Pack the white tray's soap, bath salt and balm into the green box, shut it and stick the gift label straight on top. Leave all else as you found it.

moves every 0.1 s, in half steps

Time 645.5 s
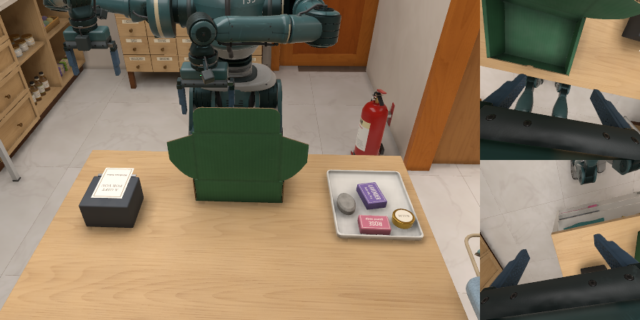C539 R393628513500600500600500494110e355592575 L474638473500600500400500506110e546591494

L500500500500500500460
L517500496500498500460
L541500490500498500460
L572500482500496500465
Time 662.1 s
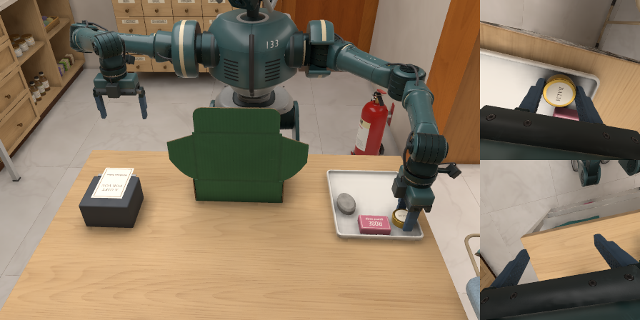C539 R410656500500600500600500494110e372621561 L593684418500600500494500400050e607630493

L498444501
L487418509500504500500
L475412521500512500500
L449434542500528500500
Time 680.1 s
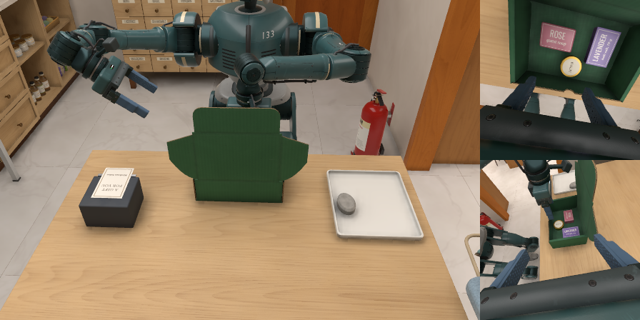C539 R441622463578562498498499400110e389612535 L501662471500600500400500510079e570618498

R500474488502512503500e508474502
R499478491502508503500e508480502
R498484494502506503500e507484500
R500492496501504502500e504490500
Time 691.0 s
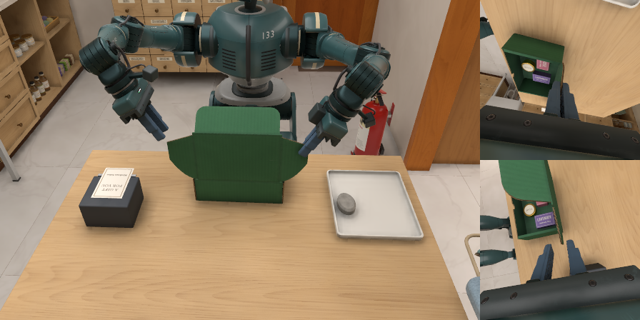C539 R451633442550587496492501400021e418603517 L530644436450586505492501400003e583619501

R527550494506502498496
R522542498502500499496
R513524501500500500496
R506506501498500501496
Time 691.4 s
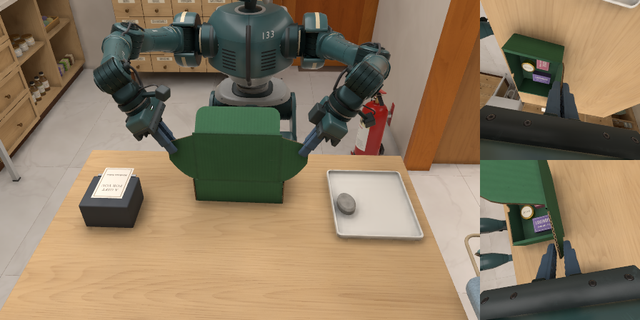C539 R456642442550586499491504400013e418606516 L530644436450586505492502400003e583619501

hold
R500500500500500500497
hold
R500500500500500500497
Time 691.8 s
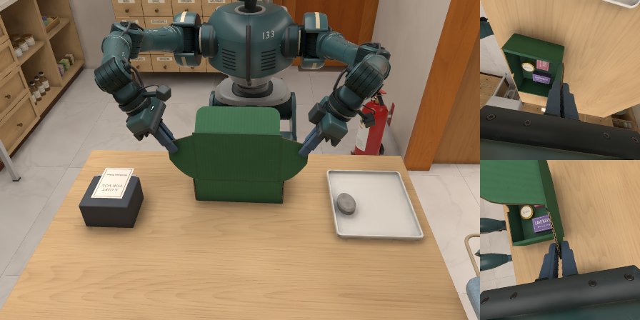C539 R456642442550587498491503400008e417606516 L530644436450586505492502400003e583619501

hold
hold
hold
R500500504500514500497e483482514 L500500504502488499500
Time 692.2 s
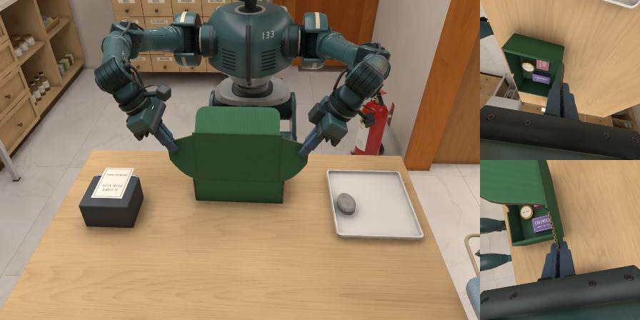C539 R456642442550587497489503401003e417606516 L530644436450586505494502400003e583619501

R502500511500528500500 L499500510503472498500
R505500518501540502500 L498500516503458498500
R507500522501550502506 L496500519502450499500e561494528
R510500522499554503500 L494500520501446497500
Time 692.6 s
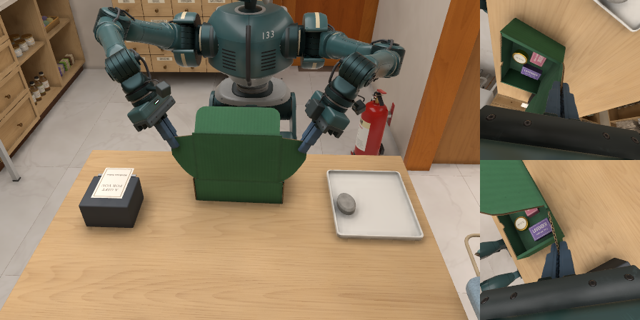C539 R457642445545587481457503410002e408599525 L530644440452587489527502404003e595619505

R511500521501554502500 L491500520502444499500
R514500517501554502500e488464534 L490500518502446499500
R515500516501556502500e495470525 L488498518502446499500
R517498515501556502500e505472518 L486498516502444499500
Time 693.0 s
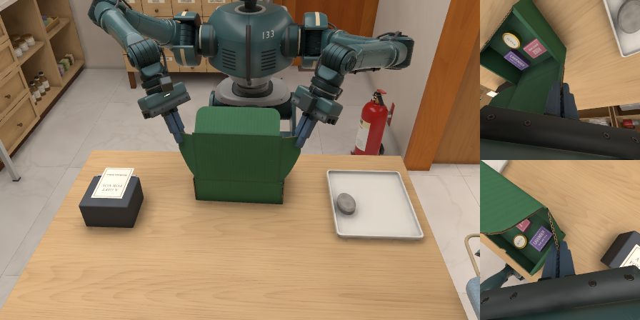C539 R460642449533587464423502436002e404591533 L528644444462587470564502423003e602615510

R519498514501554502500e512478511 L485498514502444499500
R520498513501554502500e519482500 L483500514502446499500
R523498509499556503500e531476497 L482500512501446497500
R523498506499556503500e540476491 L480500510501446497500
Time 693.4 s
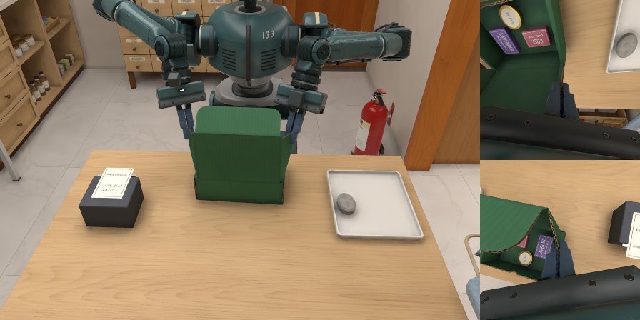C539 R465642452514588454404501473003e408586534 L524644446479588458590500456003e599609510

R522500505499554503500e546476490 L479500509500446500500
R519502507496546500500e538482492 L480502510496452500500
R516504511488538500500e529484500 L485504514487462501500
R514510517477528501500e518480510 L490510521477472505500
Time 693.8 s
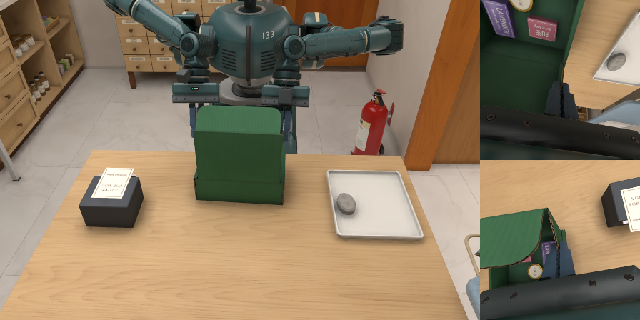C539 R469643454497584446400500506003e417581533 L520645449494584447599499487003e593604509

R511514524469520501500e504488509 L496514527470480505500
R507518529465512501500e489504502 L498518527466486506500
R504522528465506501500e490508499 L499522524464492504500
R505526526463504502500e497510492 L502526525463496502500
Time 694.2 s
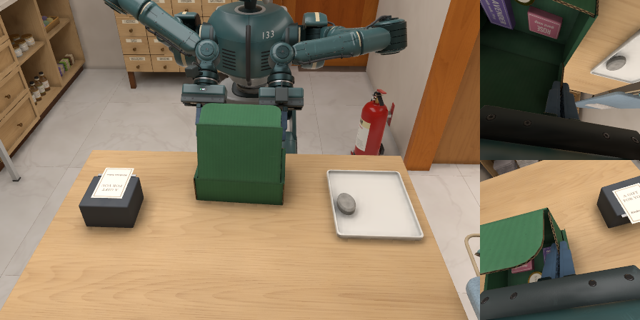C539 R470647460491567426401501514003e416580534 L520649455496567426600501496003e595604510

R505528526462502503500e496524479 L504528524462498503500
R504530524462500503500e501530468 L502530522462500503500
R501532521463500502500e517528463 L503532519462500503500
R502532518466500503500e527528461 L501530516463500502500
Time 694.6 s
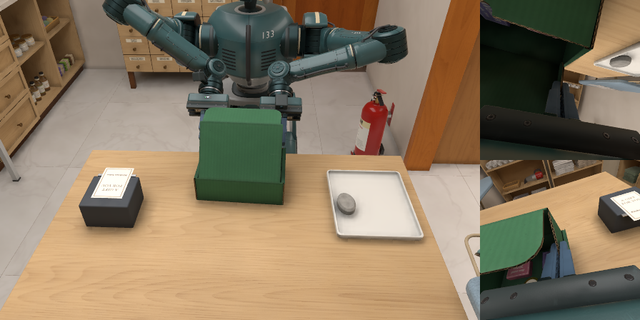C539 R471653464489541409401502514003e417586528 L521655460494541409600503495003e596609508

R501528513469500501500e530530462 L501528513468498502500
R503522508478500500500 L498520508478498502500e478516484
R500514504486500500512 L499514506487500501500e476494492
R501508502 L499506503493500500500
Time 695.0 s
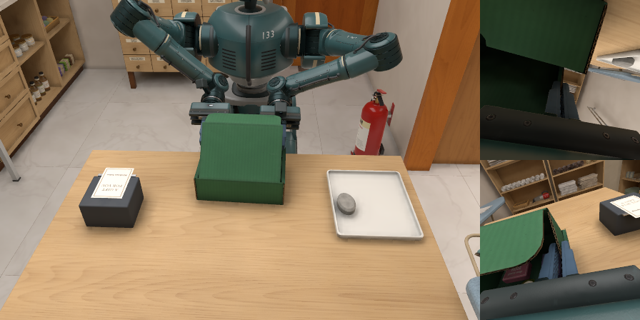C539 R471658466488526404401504513012e423592521 L521659462494526404600504495003e592613505

L500502500499500498500
R500498500
R499498503501500502507
R500494522499504503500
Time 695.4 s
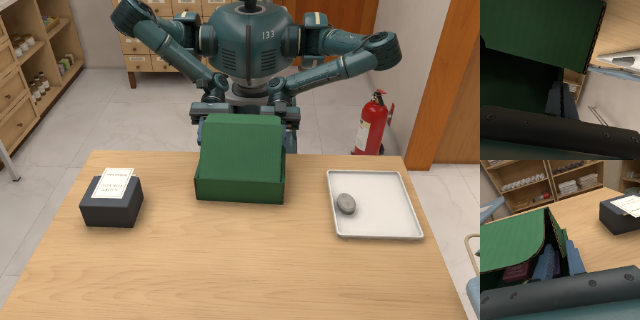C539 R471657467488526404401503513022e423592521 L521659462494526404600504495003e591612505

R499488543500508504500
R492486550503510508500e518482505
R480488546505512511500e513480509
R454492528510516515500e489482516
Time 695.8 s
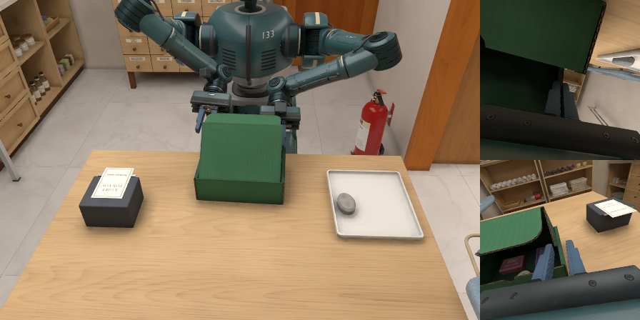C539 R468655478478528406402496521022e426589522 L521659462494526404600504494003e591612505

R427498502514514517500e460482530
R421502473522502508500e410490553
R430502447528488496500e365518571
R446502430531474482500e349552583
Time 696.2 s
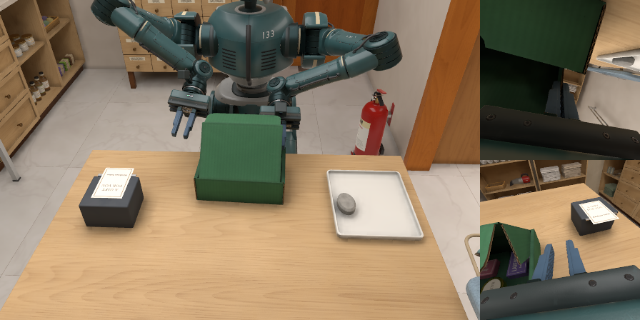C539 R452655470480543412402490518022e407588533 L521659462494526404600504494003e591612505

R459502422532466472500e362576582
R467500424532462468500e399580565
R474500426530462469540e437568538
R489498435527464468540e470552510
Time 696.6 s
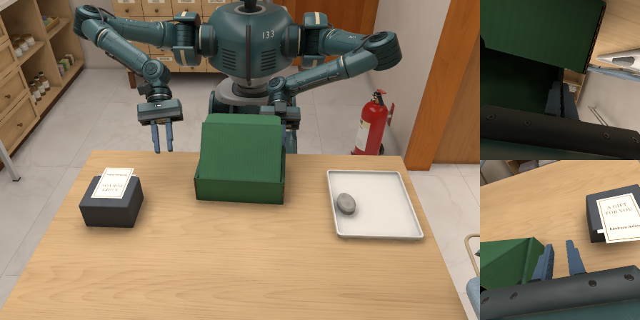C539 R445655453515564425401512490026e385604546 L521659462494526404600504495003e591612505

R506498446525468469540e492544484
R525498453527468471540e504552462
R542502461528464470540e516558447
R560506471532462468540
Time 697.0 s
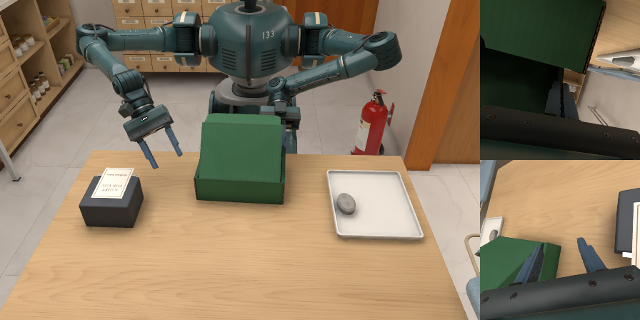C539 R451655444548570448412539472062e385615539 L521659462494526404600504495003e591612505

R577504479532462465533
R586502482530462466500
R586502485529462467500
R574502490525468472500
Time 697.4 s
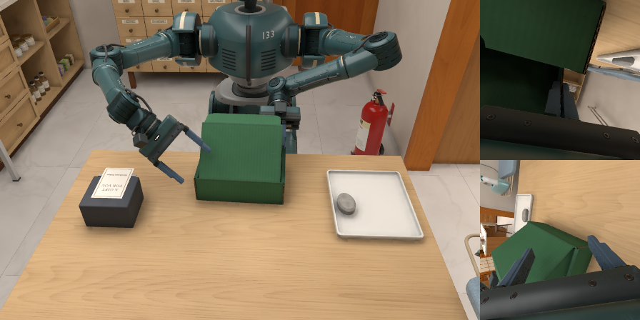C539 R469656440576562482436567461090e399625522 L521659462494526404600504495003e591612505

R554502491519478481500
R532500494511488488500
hold
R502500499
